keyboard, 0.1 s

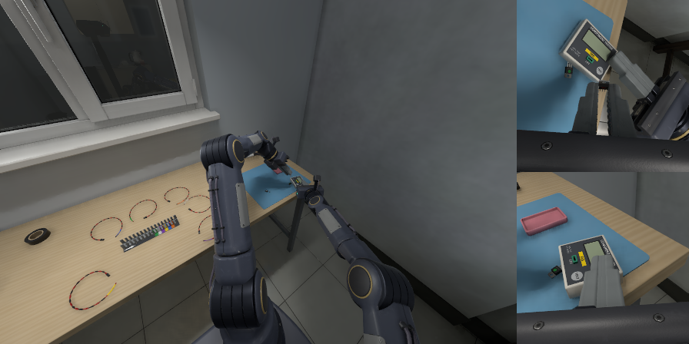R 226 586 635, -3 32 95, 100 0 3, 0. L 144 526 646, 66 75 -2, 60 -55 -58, 9. Camera 619, 0 63 78, 100 0 0

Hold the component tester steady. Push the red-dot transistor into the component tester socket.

L> d7 f2 w2 i6 e4 x9
